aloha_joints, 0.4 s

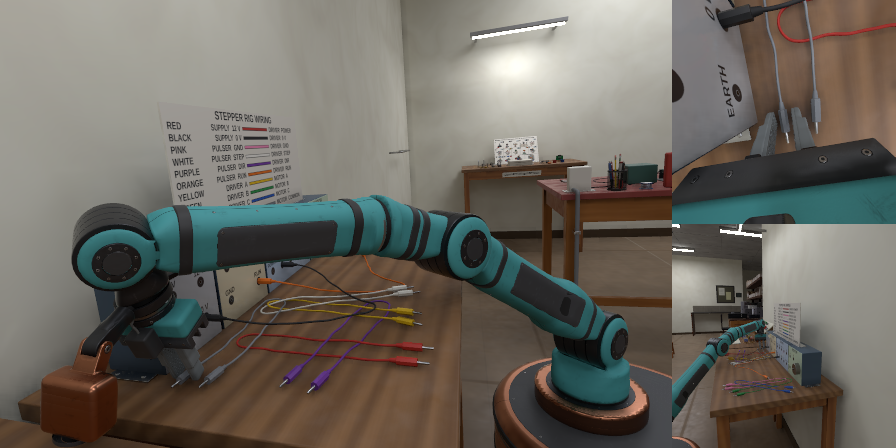R joints -66 50 33 -16 111 -48, 515 861 16, 13 -35 -93, -94 -34 0, 22. Camera 3 1161 310, 58 -80 -18, -81 -57 -9
[-1.145, 0.879, 0.579, -0.284, 1.943, -0.841, 0.20]

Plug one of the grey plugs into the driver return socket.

[-1.144, 0.887, 0.569, -0.282, 1.949, -0.834, 0.00]
